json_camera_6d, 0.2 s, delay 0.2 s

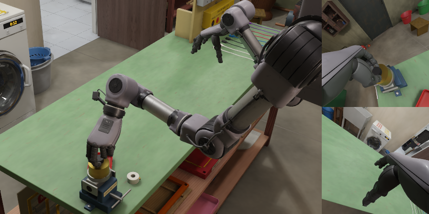R 176 -198 1600, -6 83 55, -78 -39 49, 96, tips 15 -12 123, 26 105 124, 5 106 125, -16 106 122, -40 102 103. L -183 152 1243, -7 83 55, 41 -48 78, 20, tips 15 -28 124, 22 -63 125, 5 -62 125, -12 -43 55, -28 -40 51. Base. Camera 987, 6 -83 -55
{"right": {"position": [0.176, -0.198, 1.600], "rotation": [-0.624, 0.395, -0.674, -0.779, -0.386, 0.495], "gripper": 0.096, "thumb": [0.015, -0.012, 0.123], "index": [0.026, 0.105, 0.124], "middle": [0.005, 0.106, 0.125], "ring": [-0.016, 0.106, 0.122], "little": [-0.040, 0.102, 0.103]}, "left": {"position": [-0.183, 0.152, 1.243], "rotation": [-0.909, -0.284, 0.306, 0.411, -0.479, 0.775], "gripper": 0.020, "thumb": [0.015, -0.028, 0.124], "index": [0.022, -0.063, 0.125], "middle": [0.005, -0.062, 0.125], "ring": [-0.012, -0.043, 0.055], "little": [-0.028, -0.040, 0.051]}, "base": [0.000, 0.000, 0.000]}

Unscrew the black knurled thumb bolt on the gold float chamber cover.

{"right": {"position": [0.176, -0.198, 1.600], "rotation": [-0.624, 0.395, -0.674, -0.779, -0.385, 0.495], "gripper": 0.096, "thumb": [0.015, -0.012, 0.123], "index": [0.026, 0.105, 0.124], "middle": [0.005, 0.106, 0.125], "ring": [-0.016, 0.106, 0.122], "little": [-0.040, 0.102, 0.103]}, "left": {"position": [-0.183, 0.151, 1.244], "rotation": [-0.977, -0.164, 0.137, 0.204, -0.525, 0.826], "gripper": 0.005, "thumb": [0.018, -0.054, 0.114], "index": [0.021, -0.048, 0.120], "middle": [0.005, -0.049, 0.119], "ring": [-0.012, -0.042, 0.056], "little": [-0.027, -0.039, 0.051]}, "base": [0.000, 0.000, 0.000]}
